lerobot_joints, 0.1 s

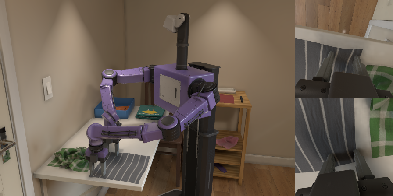R joints 91 22 66 95 -69 -78 47, 466 -46 793, 0 0 -100, 75 -67 0, 46. L joints 68 17 102 61 37 102 -120, 598 95 793, 0 0 -100, 75 -67 0, 46. Torso joints 727. Base. Camera 953 1180 1526, -48 -82 -31, -86 50 0
{"right_j1.pos": 91.2, "right_j2.pos": 22.0, "right_j3.pos": 65.8, "right_j4.pos": 95.1, "right_j5.pos": -68.9, "right_j6.pos": -78.2, "right_j7.pos": 47.0, "right_grip.pos": 49, "left_j1.pos": 68.3, "left_j2.pos": 16.7, "left_j3.pos": 101.9, "left_j4.pos": 61.2, "left_j5.pos": 37.4, "left_j6.pos": 101.9, "left_j7.pos": -120.1, "left_grip.pos": 49, "t1.pos": 727.1, "forward.pos": 0.0, "left.pos": 0.0, "turn_left.pos": 0.0}

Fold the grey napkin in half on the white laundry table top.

{"right_j1.pos": 90.9, "right_j2.pos": 21.8, "right_j3.pos": 65.6, "right_j4.pos": 94.7, "right_j5.pos": -69.2, "right_j6.pos": -77.9, "right_j7.pos": 46.8, "right_grip.pos": 49, "left_j1.pos": 68.1, "left_j2.pos": 16.4, "left_j3.pos": 101.8, "left_j4.pos": 60.6, "left_j5.pos": 37.4, "left_j6.pos": 101.6, "left_j7.pos": -120.2, "left_grip.pos": 49, "t1.pos": 726.4, "forward.pos": 0.1, "left.pos": 0.0, "turn_left.pos": 0.0}
